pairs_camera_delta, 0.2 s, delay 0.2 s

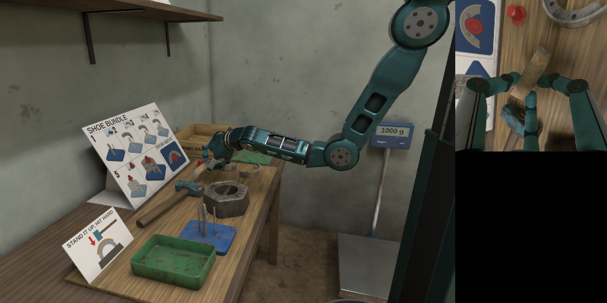R -65 55 1088, -42 63 65, 61 73 -31, 25, tips 0 -27 152, 16 9 149, -15 9 150. Base. Camera 501, -2 -94 -35

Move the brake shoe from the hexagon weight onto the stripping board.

position x=+3 y=+20 z=+3 rotation rx=+3.6 ry=-1.5 rz=+3.7 grip=-15 thumb thumb_x=+0 thumb_y=+15 thumb_z=-6 index index_x=-3 index_y=-8 index_z=-2 middle middle_x=+3 middle_y=-8 middle_z=-3 | base forward=+0 left=+0 turn_left=+0.0
